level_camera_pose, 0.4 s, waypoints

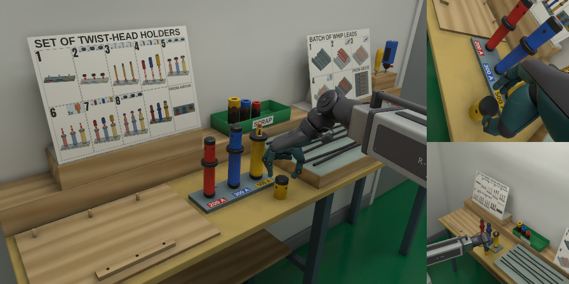R 197 491 845, 0 100 0, -97 0 23, 49, tips 15 15 122, 24 78 123, 6 80 123, -9 31 78, -18 32 70. Base. Camera 572, 1 43 90, 100 -1 0
R549623461500600500403500523049t500500500i500500500m500500500r500500500l500500500 B500500500

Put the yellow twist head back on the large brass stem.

R549631461501600500403501523038t500503500i500494500m500492500
